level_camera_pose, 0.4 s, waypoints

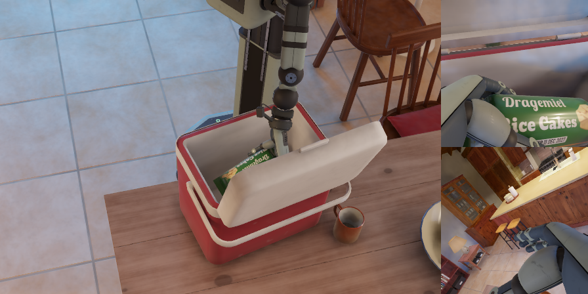R -134 963 1435, 38 10 -92, -92 16 -36, 81, tips 13 -10 103, 18 89 104, 3 90 105, -11 90 102. L 171 1446 1090, -63 73 -24, -60 -27 75, 57, tips 12 3 105, 17 -67 106, 3 -68 106, -11 -66 102. Camera 1727, 3 78 62, 100 -4 0
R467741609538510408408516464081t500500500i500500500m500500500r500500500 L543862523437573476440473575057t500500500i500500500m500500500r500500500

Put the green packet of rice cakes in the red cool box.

L543898521440579487442469575043t501487501i500508499m500505499r501502499
